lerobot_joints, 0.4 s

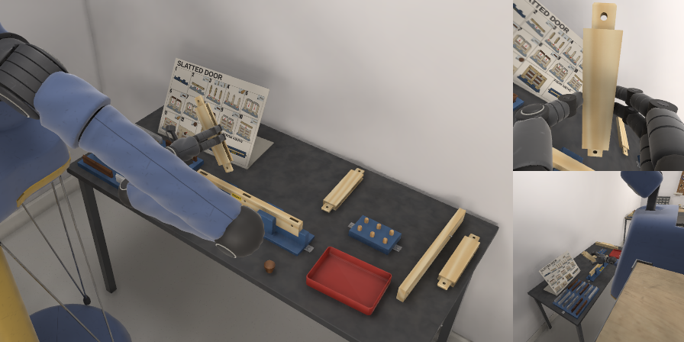R joints 27 58 -95 135 84 -33 69, 601 -275 236, 98 0 -18, 10 -80 58, 42, tips 0 -34 176, 15 31 178, -15 31 178. Torso joints 806. Base. Camera -499 -1289 1331, 61 46 -64, 61 -79 0
{"j1.pos": 26.9, "j2.pos": 57.8, "j3.pos": -94.5, "j4.pos": 135.1, "j5.pos": 84.1, "j6.pos": -32.6, "j7.pos": 68.5, "grip.pos": 28, "thumb_x.pos": 0.0, "thumb_y.pos": -33.6, "thumb_z.pos": 176.0, "index_x.pos": 15.2, "index_y.pos": 31.0, "index_z.pos": 177.5, "middle_x.pos": -15.2, "middle_y.pos": 31.1, "middle_z.pos": 177.7, "t1.pos": 806.1, "forward.pos": 0.0, "left.pos": 0.0, "turn_left.pos": 0.0}

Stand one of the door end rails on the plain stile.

{"j1.pos": 14.3, "j2.pos": 53.4, "j3.pos": -85.1, "j4.pos": 134.0, "j5.pos": 83.5, "j6.pos": -19.1, "j7.pos": 92.9, "grip.pos": 18, "thumb_x.pos": 0.0, "thumb_y.pos": -8.2, "thumb_z.pos": 167.3, "index_x.pos": 15.2, "index_y.pos": 10.6, "index_z.pos": 171.8, "middle_x.pos": -15.2, "middle_y.pos": 10.7, "middle_z.pos": 171.9, "t1.pos": 805.7, "forward.pos": 0.0, "left.pos": 0.0, "turn_left.pos": 0.0}
